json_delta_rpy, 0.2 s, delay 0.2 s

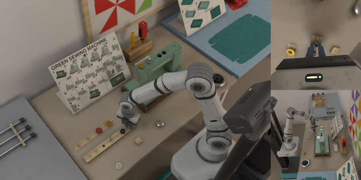R 422 252 812, -1 0 -100, -94 -35 1, 15. Base. Camera -146 721 2079, 45 -41 -79, -67 -75 0

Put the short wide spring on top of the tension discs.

{"arm": {"position": {"x": 0.8, "y": -0.6, "z": 19.7}, "rotation": {"roll": 0.0, "pitch": 0.0, "yaw": 0.5}, "grip": 0.00}}
